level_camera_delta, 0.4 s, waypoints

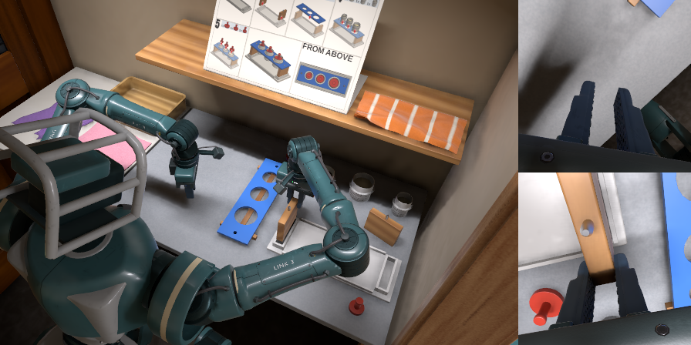R 126 902 724, 0 100 1, -89 0 46, 19. L -170 877 737, 0 100 0, -2 0 -100, 20. Base. Camera 1012, 2 73 68, 100 -3 0

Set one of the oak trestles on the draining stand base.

R500504498500500500481 L500500500 B500500499
